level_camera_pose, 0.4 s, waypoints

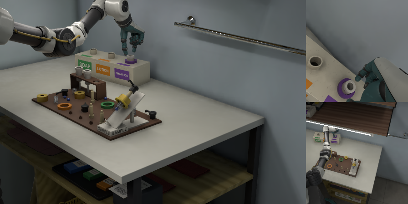R -91 532 2007, -1 100 0, 54 1 84, 26, tips 15 18 124, 15 74 126, 7 44 69, -10 41 60, -22 40 54. Base. Camera 1469, 0 35 94, 100 0 0
R477633752499600500554501584026t500500500i500500500m500500500r500500500l500500500 B500500500

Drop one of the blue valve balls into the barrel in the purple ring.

R467628723499600500559501581024t500502500i500499500m500500505r500500505l501499505
